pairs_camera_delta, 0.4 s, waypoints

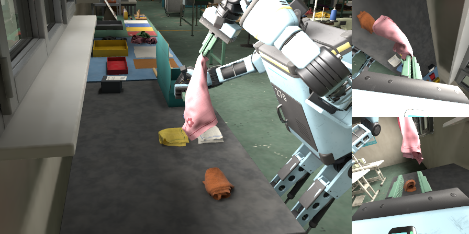R 65 -62 1350, 13 42 -90, -99 3 -13, 37. L 89 -203 1102, -42 67 60, -72 -65 22, 3. Base. Camera 710, 2 -92 -40

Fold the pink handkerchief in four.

L: grip=-3 | base forward=+0 left=+0 turn_left=+0.0
